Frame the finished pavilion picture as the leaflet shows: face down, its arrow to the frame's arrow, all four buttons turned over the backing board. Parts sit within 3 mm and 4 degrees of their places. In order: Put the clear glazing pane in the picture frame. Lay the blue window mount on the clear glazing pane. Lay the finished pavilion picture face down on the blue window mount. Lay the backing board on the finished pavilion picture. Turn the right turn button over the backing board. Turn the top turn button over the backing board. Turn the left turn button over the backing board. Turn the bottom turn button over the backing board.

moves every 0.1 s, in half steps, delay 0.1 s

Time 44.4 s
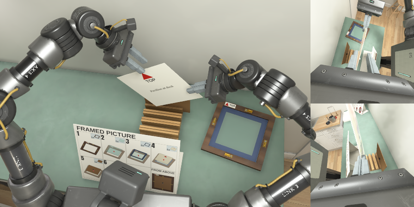C562 R504713369420558517522501598000e599696309 L469684376556582489481500402026e383648329

R571522485479522503500 L394534507e412510489
R584528481477526502500 L390546507e411518490
R587530482475526503500 L396548506e420522490
R591530482473526504500 L402546505e427524491
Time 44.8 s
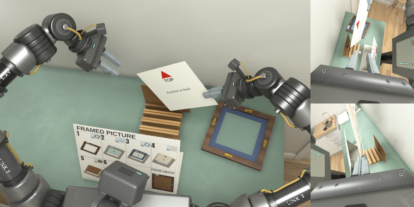C562 R519718366422559521537515592000e605701300 L447691378557582489481500402026e367650327

R592532484473528504500 L420538506e440522496
R590532483474528502500 L445526505e462516499
R587532482474528502500 L470514502e480510501
R583534484473528504500 L488506499
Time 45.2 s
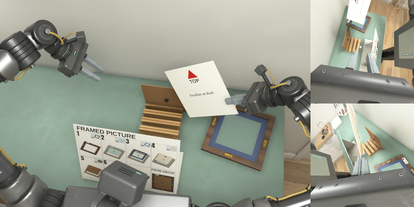C562 R537724363425561525553532579000e610707289 L433698379557582489481500402026e354655326

R575536485473528504500
R565540488475528503500
R555542489474528502500
R547544491472528502500
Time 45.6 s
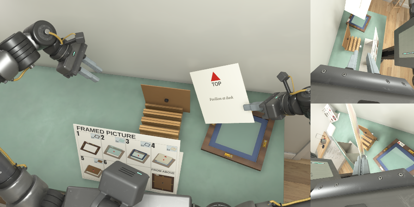C562 R552732360428564529565547559000e613712282 L432698379556582489480500402026e353655326

R539546492475526503500
R531550496475528503500
R522552496475528503500
R514554497475528503500
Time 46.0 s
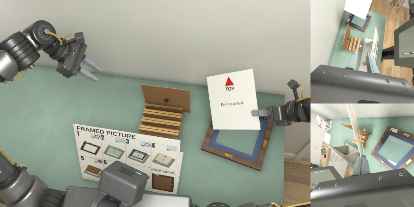C562 R560741359433567530574557536000e614716278 L432698379556582489480500402026e353655326

R508556498473528504500
R504556498475526503500
R502558499475528503500
R502558499475528503500
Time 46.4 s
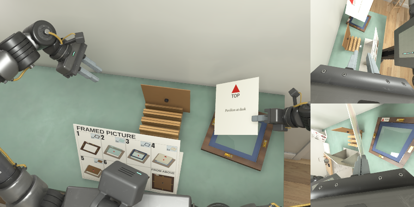C562 R561753358437571530576564510000e614719277 L432698379556582489480500402026e353655326

R501558497475528503500
R501558497475528503500
R502562499477524502500
R500568500481520503500
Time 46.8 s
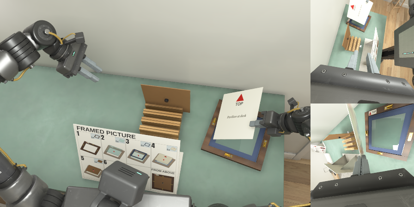C562 R562765358441575529574565483000e615722276 L432698379556582489480500402026e353655326

R500564500487514502500e501504497
R501548497e500504496
R502526499
hold
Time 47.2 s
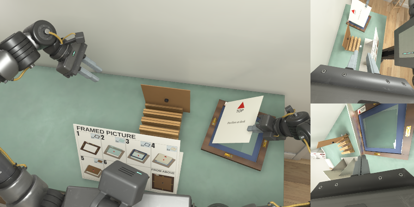C562 R562776358442577528572564472000e615723277 L432698379556582489480500402026e353655326

R500502500
hold
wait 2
R496510502
R495522503
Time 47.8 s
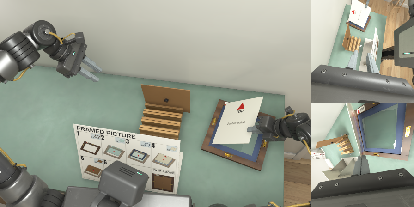C562 R562777358442577528572564473000e615724276 L432698379556582489480500402026e353655326

R493528504
R493526504
R490516498
R491506491
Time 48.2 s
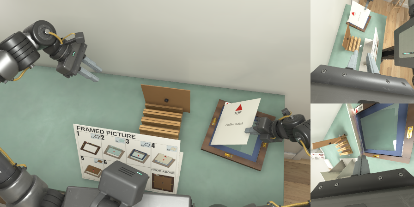C562 R560783359442577528572564473000e615725277 L432698379556582489480500402026e353655326

R495502494498500501500
R498504501496500502500
R502504508494500501500
R501504511494500501500
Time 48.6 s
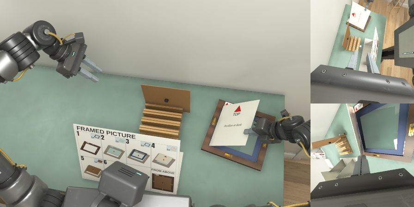C562 R559783358441576527571565472000e615725277 L432698378556582489480500402026e353655326

R496502511
R491502509500500500530
R491500504
hold
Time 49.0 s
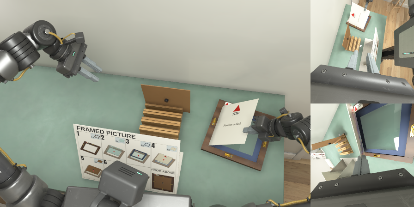C562 R559783360441576525570565470001e614724280 L432698379556582489480500402026e353655326

hold
hold
hold
R502502499
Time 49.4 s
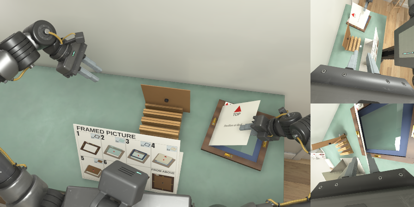C562 R558784360441576525571564470030e614724281 L432698379556582489480500402026e353655326

R507510496
R517524494
R526542489
R533558486
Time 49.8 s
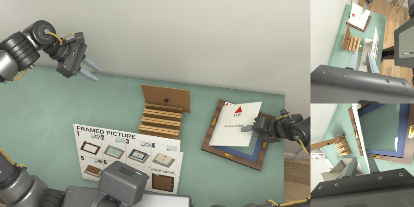C562 R560787359441576525571564470030e614725280 L432698379556582489480500402026e353655326

R537566484
R539568483
R539566483
R539564483
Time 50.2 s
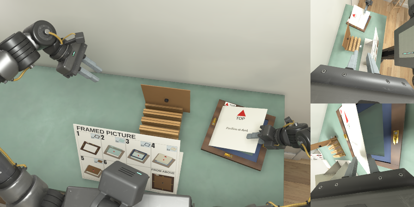C562 R568800356440576525570565471030e615728278 L432698379556582489480500402026e353655326

R534558483499500498500
R529548486
R524536490
R524526490
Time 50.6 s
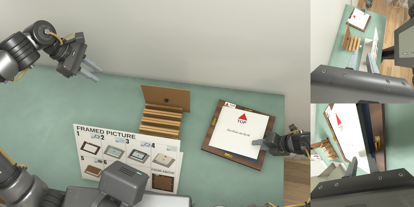C562 R574811353441577525571564470030e615731277 L432698379556582489480500402026e353655326

R520512490
R518504491
R511500495
hold
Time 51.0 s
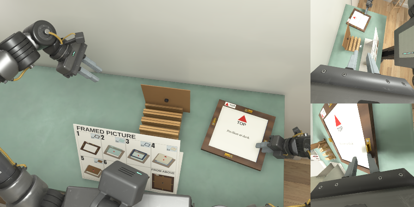C562 R578814351441577525571564470030e615731276 L432698379556582489480500402026e353655326

hold
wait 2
R495492504502496499500
R490482507503490496500
R481464516505482491500e497480521
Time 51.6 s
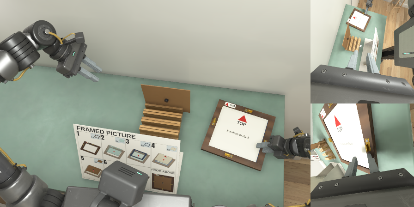C562 R578813352441577525571564471030e615731276 L432698379556582489480500402026e353655326

R474448524505474488500 L498500501
R468436529506468486500
R466434530506464486497
R465432533506464486500
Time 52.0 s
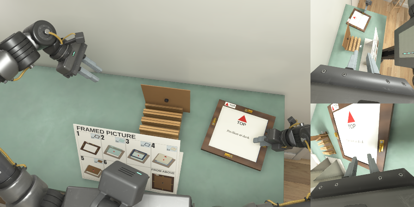C562 R574804356443580518579560486030e614727282 L432698379556582489480500402026e353655326

R465430533506464486500
R464430531508464485500
R464432531508464485500
R459434534508462485500
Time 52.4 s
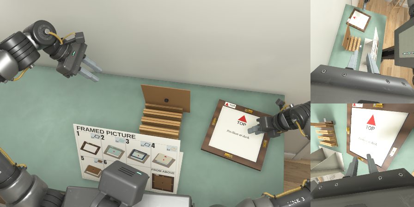C562 R567790362448585509585551510027e611720294 L432698379556582489480500402026e353655326

R457438535506464484500e463442569
R452442534506464484500e457438568
R449446536508464485500e452440566
R441452538508464485500e445436565
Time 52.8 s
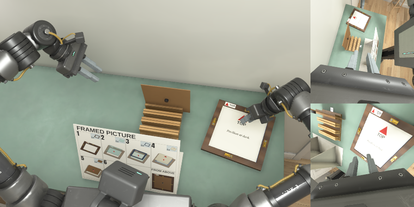C562 R558777369456590501585541534027e604709307 L432698379556582489480500402026e353655326

R436458538508464485500e438434564
R432462538508464485500
R430466539508464485500
R424472540508464485500
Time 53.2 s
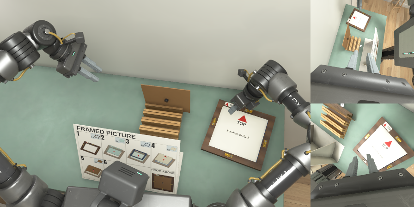C562 R546768377467594497577529557027e592696320 L432698379556582489480500402026e353655326

R418476542508464485500
R414482542506464486500
R409484542506464486500e398462559
R407486543508464485500e390464554
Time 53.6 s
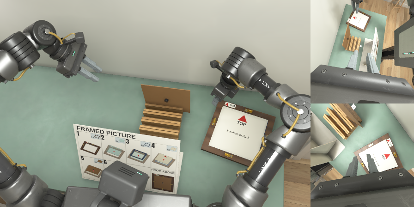C562 R530763385478597495562518576027e575688334 L432698379556582489480500402026e353655326

R408484545510466484500e387470546
R407486546508464485500e380476541
R407486543508464485500
R413488540509466487500
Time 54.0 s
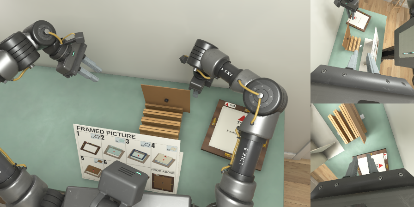C562 R511760394490599496542508590027e551682344 L432698379556582489480500402026e353655326

R423488538507470488500
R441490529506478490500
R462494518504486494500
R484496508504494498500
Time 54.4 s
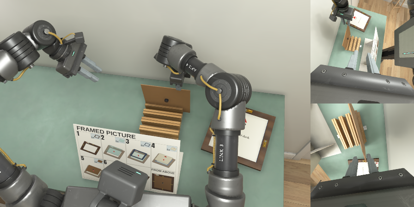C562 R495758402499600499523501597027e528680348 L432698379556582489480500402026e353655326

hold
hold
hold
R500500500
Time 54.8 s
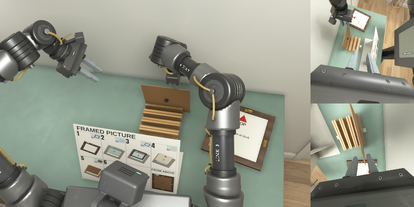C562 R493758403500600500520500598027e526680348 L432698379556582489480500402026e353655326

hold
hold
hold
hold
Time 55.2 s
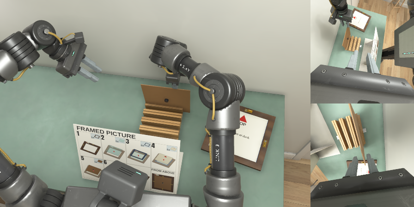C562 R493758403500600500520500598027e526680348 L432698379556582489480500402026e353655326

hold
R500508500
R500520500
R500536500
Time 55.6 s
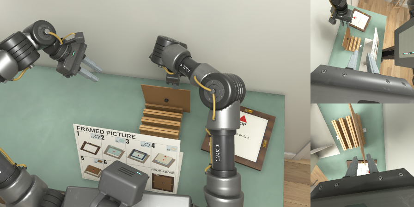C562 R493758403500600500520500598027e526680349 L432698379556582489480500402026e353655326

R502546499500498500500
R502550499
R500548500
R500538500
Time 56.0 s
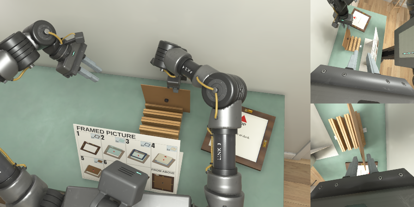C562 R493767403500600500519500598027e528685351 L432698379556582489480500402026e353655326

R500526500
R500514500
hold
hold
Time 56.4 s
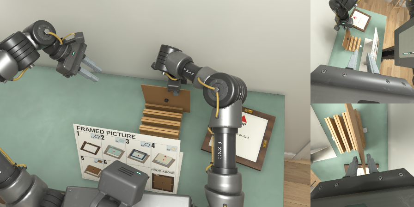C562 R493773403500600500519500598027e529689353 L432698379556582489480500402026e353655326

R502500499500500500473
hold
hold
hold
hold
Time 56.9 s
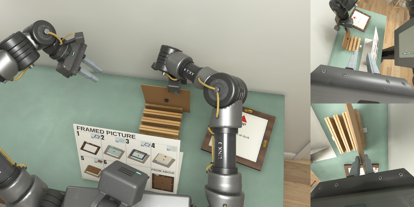C562 R493773403500600500519500598006e529689353 L432698379556582489480500402026e353655326

hold
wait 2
R500486500
R500470500e490476489
R500446500
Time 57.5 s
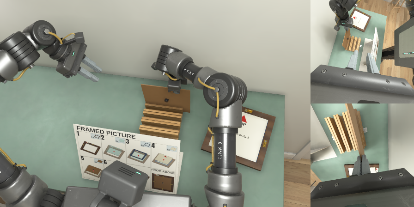C562 R493772403500600500519500598002e529688353 L432698379556582489480500402026e353655326

R502428499
R508422494500506500500
R520430486500514500500
R537460475500526500500e536464473
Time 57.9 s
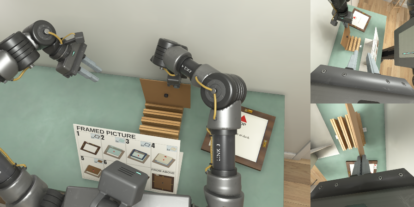C562 R494760402500600500520500598002e527681349 L432698379556582489480500402026e353655326

R549488469500534500500e557474475
R558504465500538500500e570488479
R558504463501540502500
R556504464500540500500
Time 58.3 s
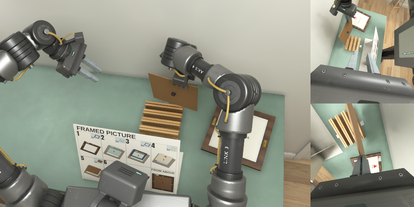C562 R503755397501600500541499591002e537675344 L432698379556582489480500402026e353655326

R554504465498538501500e564496476
R554504465498538501500e557490470
R553504463499538503500e562494467
R553506463498538505500e570506470
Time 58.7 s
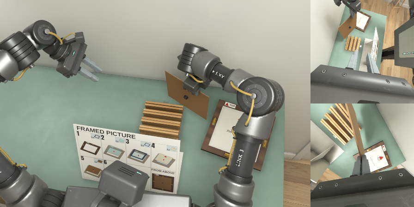C562 R514756390500600500565500576002e551675339 L432698379556582489480500402026e353655326

R554508465499538507500e575514470
R554510465498538510500e579518466
R551512464498536514500e581524460
R546512466497534517500e584530457
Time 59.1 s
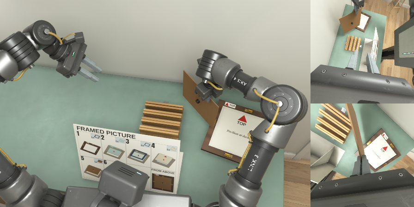C562 R525758382496600500583503556002e565677333 L432698379556582489480500402026e353655326

R544514467498534519500e583536455
R542514468497532521500e583538451
R541514471498532523500e580542445
R540514472499530525500
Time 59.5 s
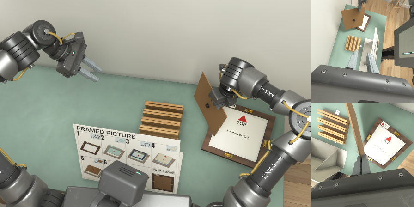C562 R534761376483599501592516535002e582684324 L432698379556582489480500402026e353655326

R540516472501530524500
R540514474501530524500
R542514473499532525500
R541514471499530525500
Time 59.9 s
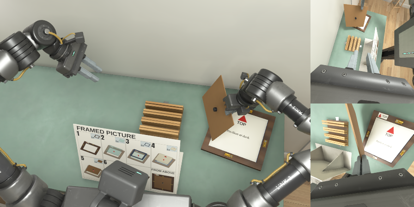C562 R542764370467594506594531514002e597694311 L432698379556582489480500402026e353655326

R542514473499530525500
R542514473499530525500
R540512474499530525500
R540512474501532524500
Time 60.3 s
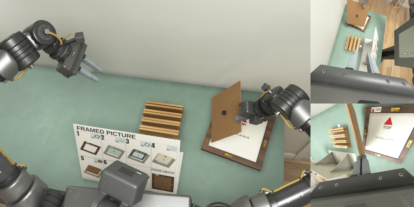C562 R551767365453587514588548494002e608705296 L432698379556582489480500402026e353655326

R541514475500530522500
R538528477499526521500
R530540483499520516500
R517544489501514511500
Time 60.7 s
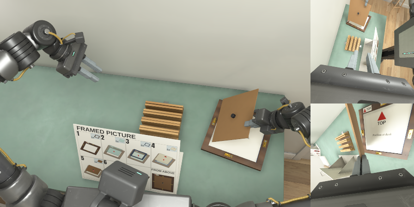C562 R559770360444579524576561477002e614717281 L432698379556582489480500402026e353655326

R507534496
R500518500
R498506501
hold
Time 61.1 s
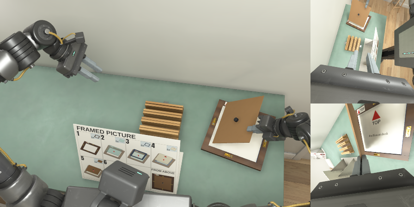C562 R562777358442576528571564472002e615722277 L432698379556582489480500402026e353655326

hold
hold
R497508499
R494518501
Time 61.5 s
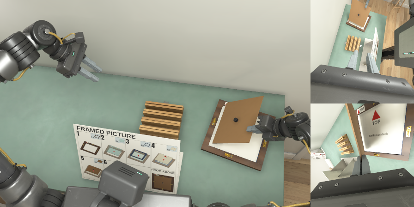C562 R561778358442577528572564472002e615722277 L432698379556582489480500402026e353655326

R492526502
R491524500
R490516494
R491504491
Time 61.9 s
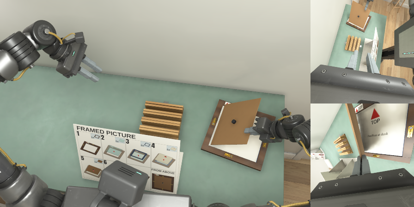C562 R560783358442576528571564473002e615723277 L432698379556582489480500402026e353655326

R495502494498500501500
R498502501496498500500
R501502506494498501500
R499502507
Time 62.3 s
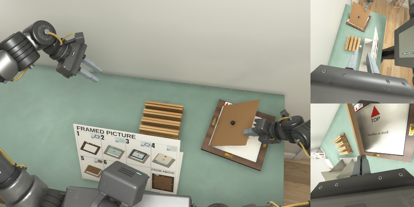C562 R559783358441576527571564472002e615723277 L432698379556582489480500402026e353655326

R495502507496500502500
R490500507498500501528
R494500505
hold
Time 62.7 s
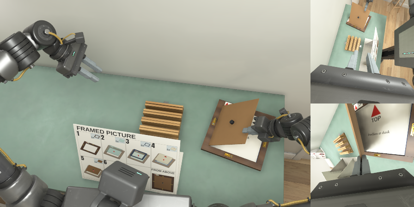C562 R558783359440576525570564470004e614722280 L432698378556582489480500402026e353655326

hold
hold
hold
R500500500
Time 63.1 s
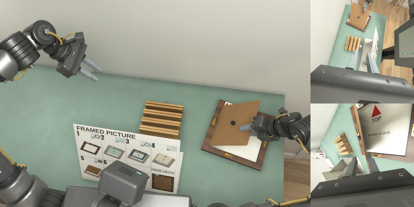C562 R558783359441577525571564470030e614722281 L432698379556582489480500402026e353655326

R505510497
R514524493
R523544489
R531558487
